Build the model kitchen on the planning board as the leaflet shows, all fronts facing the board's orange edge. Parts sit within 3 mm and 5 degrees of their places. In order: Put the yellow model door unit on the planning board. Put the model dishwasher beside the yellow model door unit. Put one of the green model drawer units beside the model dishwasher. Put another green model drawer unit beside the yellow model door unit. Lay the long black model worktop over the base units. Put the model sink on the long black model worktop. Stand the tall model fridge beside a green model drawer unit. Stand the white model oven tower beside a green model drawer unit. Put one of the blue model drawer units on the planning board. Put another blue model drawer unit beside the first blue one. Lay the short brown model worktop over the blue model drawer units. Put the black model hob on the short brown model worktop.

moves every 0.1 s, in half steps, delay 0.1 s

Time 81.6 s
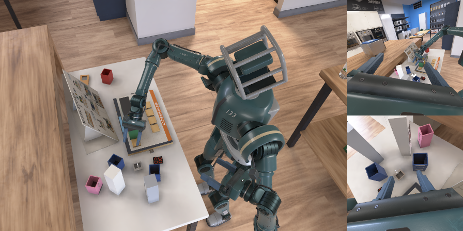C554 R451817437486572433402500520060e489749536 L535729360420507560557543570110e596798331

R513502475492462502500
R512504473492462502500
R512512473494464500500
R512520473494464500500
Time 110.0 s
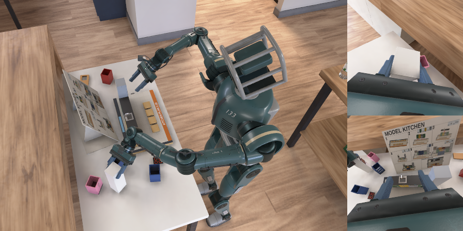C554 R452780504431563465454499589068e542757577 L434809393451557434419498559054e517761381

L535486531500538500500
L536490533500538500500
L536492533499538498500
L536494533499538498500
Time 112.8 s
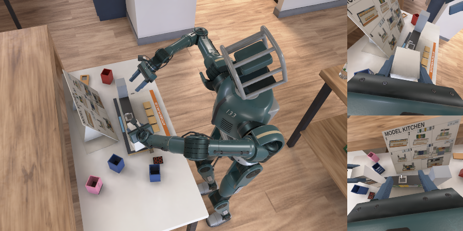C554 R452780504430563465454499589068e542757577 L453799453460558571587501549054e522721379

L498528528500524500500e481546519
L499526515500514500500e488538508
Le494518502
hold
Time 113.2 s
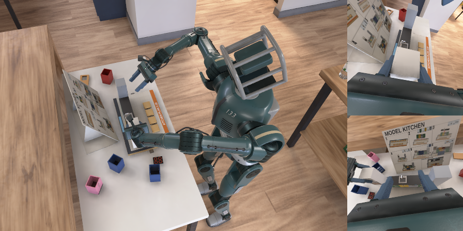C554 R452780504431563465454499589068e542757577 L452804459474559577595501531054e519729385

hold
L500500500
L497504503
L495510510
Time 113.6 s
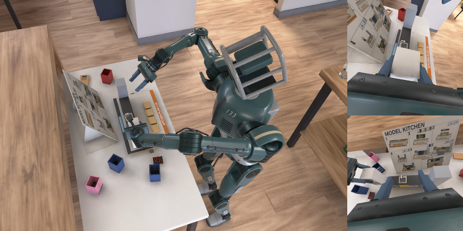C554 R452780504430563465454499589068e542757577 L452804459474559577595501531054e519729386

L492514515500498500500
L492516515
L493516511
L496514506
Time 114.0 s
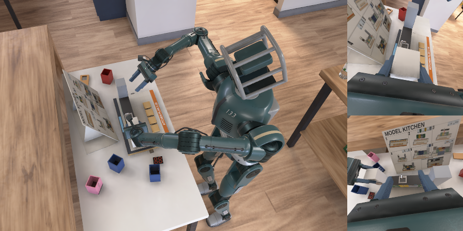C554 R452780504431563465454499589068e542757577 L451806462474559577595501532054e518732388

L499514503
L500514500
L502512499
L500506500500500500500
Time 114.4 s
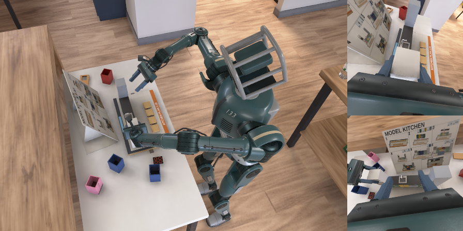C554 R452780504431563465454499589068e542757577 L450810463473559576595501532054e517735389

hold
hold
hold
L500502500500500500514
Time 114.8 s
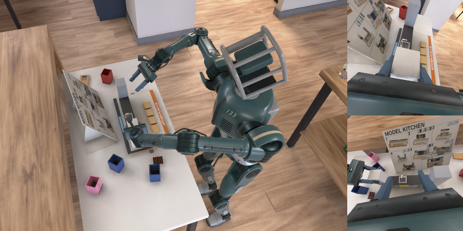C554 R452780504430563465454499589068e542757577 L450810463473559576595501532054e517735389

hold
hold
hold
L503492495
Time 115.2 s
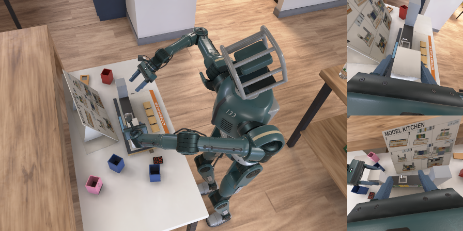C554 R452780504431563465454499589068e542757577 L450810463473559576595501532068e517735389

L506480487
L508462479
L509448470
L510444467
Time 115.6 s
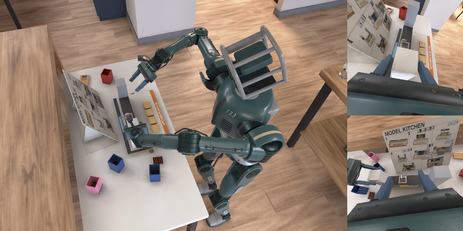C554 R452780504430563465454499589068e542757577 L452805459473559576595501532068e519728385

L510452472
L507468481
L503484491
hold
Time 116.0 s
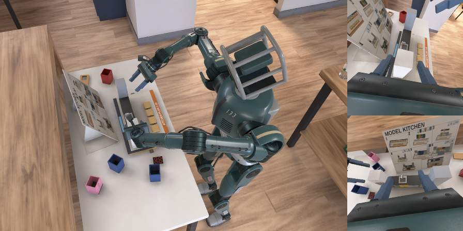C554 R452780504430563465454499589068e542757577 L453796454473559576595501532068e521722382

hold
hold
R513500521 L508514479500492500508
R525502545 L517526455497482499500
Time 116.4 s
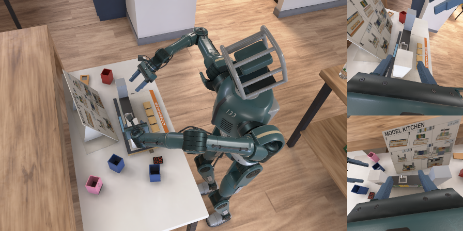C554 R453780506431563465454499589068e544758577 L454797452472559576594501534072e522721380

R537502562 L522534438497474499500
R542500571500502500500 L518540431498468501500
R544500576 L508548428497466499500
R540500571e576540488 L497548434497466497500
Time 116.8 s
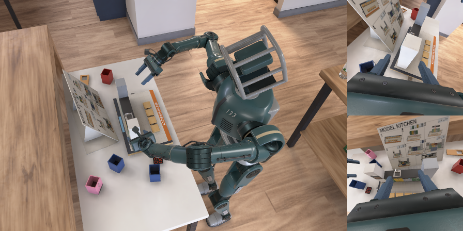C554 R462781520430563465455499589068e562767577 L457805438456560567584501554076e525726363

R532502559501500497500e557532488 L482546445497468499500
R522502543 L469546451497468499500
R511500522 L454546456497466497500e501566477
L444546463497466497500e492558501
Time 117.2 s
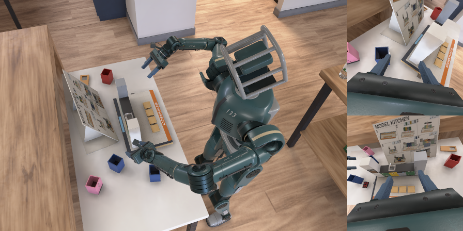C554 R467781529431564466455499589068e571772575 L451815427442562553568501573076e527740353

L432544472497466499500e483554520
R498502501 L426542478497470499500e478552535
L434536485497476499500e477536541
L451522493499482498500
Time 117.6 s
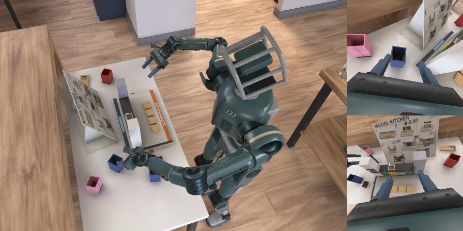C554 R467781529431564466455499589068e570772575 L437824421433564538551501586076e523750360

L474512498500490500500
hold
hold
hold
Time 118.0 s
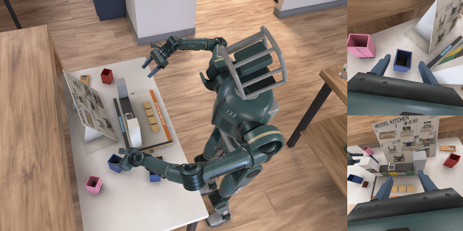C554 R467781529431564466455499589068e570772575 L433825421431564535547501588076e522752362

L489518504500498500500
L479536507
R500500500 L476548510
L476546510
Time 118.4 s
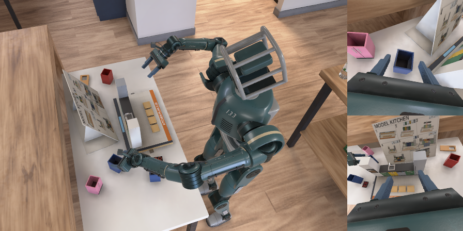C554 R467781529431564466455499589068e570772575 L430830422431564535546501589076e520755365

L480536509
L485526507
L489522504
L491520505
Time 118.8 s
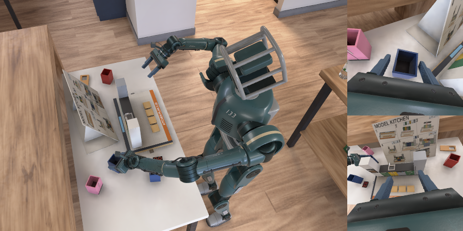C554 R467781529431564466455499589068e570772575 L426838424431564535546501589076e518761375

hold
hold
hold
hold
L498500501500500500460
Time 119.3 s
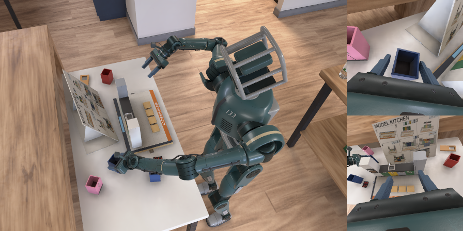C554 R467781529431564466455499589068e570772575 L426839424431564535546501589076e518762377

L498500501500500500460
L500500500500500500460
L500500500500500500460
L500500500500500500460
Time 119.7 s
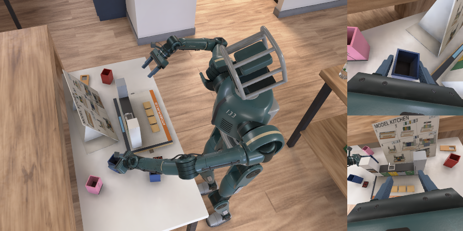C554 R467781529431564466455499589068e570772575 L425839424431564535546501589054e518762377

L500500500500500500490
L500484500500500500490
L500454500500500500490
L499424498
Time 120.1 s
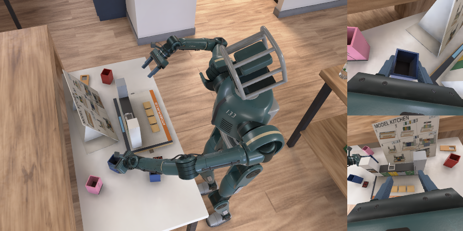C554 R467781529431564466455499589068e570772575 L425837424431564535546501589054e518758376

L502402499
L502400499
L501410502
L501420502
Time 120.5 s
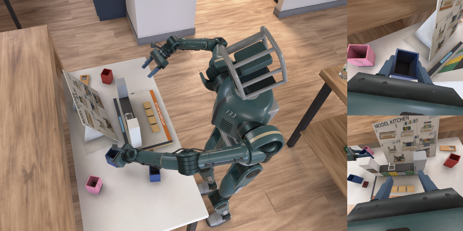C554 R467781529431564466455499589068e570772575 L426817424431564535546501589054e518738377

L499434503499498503500e511448501
L499448504500500500500e511496455
L503460503e508514447
L504460505e509504463
